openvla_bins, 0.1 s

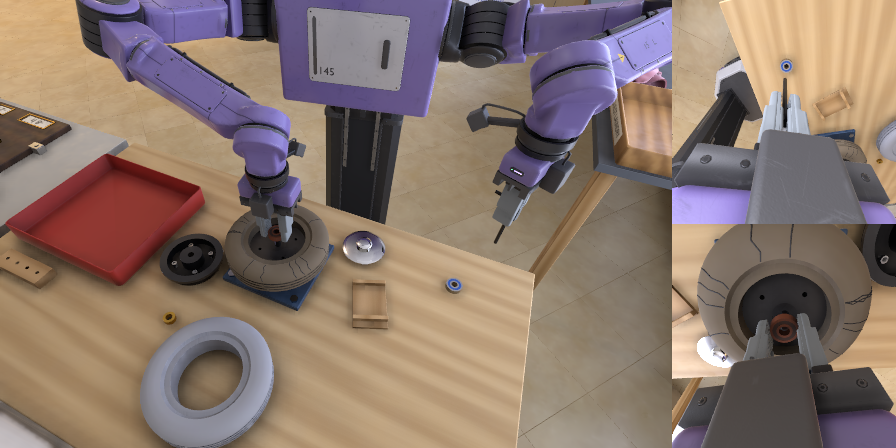R -113 11 710, -2 68 73, -95 -23 19, 31. L 264 -17 582, -2 68 73, -73 49 -47, 8. Base. Camera 637, 2 -68 -73

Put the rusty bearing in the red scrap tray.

128 128 128 128 128 128 0 128 128 128 128 128 128 0 128 128 128
